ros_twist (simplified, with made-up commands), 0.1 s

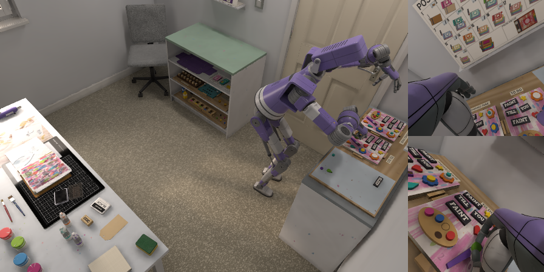R 463 33 68, 0 -1 -100, 100 5 0, 6, tips 18 32 106, 18 61 108, 7 45 65, -10 42 57. L 477 162 399, 0 0 -100, -100 0 0, 96, tips 15 12 123, 21 -106 124, 4 -106 125, -13 -107 122. Base. Camera 321 -1618 1440, -37 59 -72, 84 54 1

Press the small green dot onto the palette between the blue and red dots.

right_twist: {linear: {x: 0.059, y: 0.190, z: -0.026}, angular: {x: 0.00, y: 0.00, z: 0.00}}
right_gripper: {position: 0.002}
right_thumb: {thumb_x: 0.000, thumb_y: 0.000, thumb_z: 0.000}
right_index: {index_x: 0.000, index_y: 0.000, index_z: 0.000}
right_middle: {middle_x: 0.000, middle_y: 0.000, middle_z: 0.000}
right_ring: {ring_x: 0.000, ring_y: 0.000, ring_z: 0.000}
left_twist: {linear: {x: 0.000, y: 0.000, z: 0.000}, angular: {x: 0.00, y: 0.00, z: 0.00}}
left_gripper: {position: 0.096}
left_thumb: {thumb_x: 0.000, thumb_y: 0.000, thumb_z: 0.000}
left_index: {index_x: 0.000, index_y: 0.000, index_z: 0.000}
left_middle: {middle_x: 0.000, middle_y: 0.000, middle_z: 0.000}
left_ring: {ring_x: 0.000, ring_y: 0.000, ring_z: 0.000}
cmd_vel: {linear: {x: 0.000, y: 0.000}, angular: {z: 0.00}}
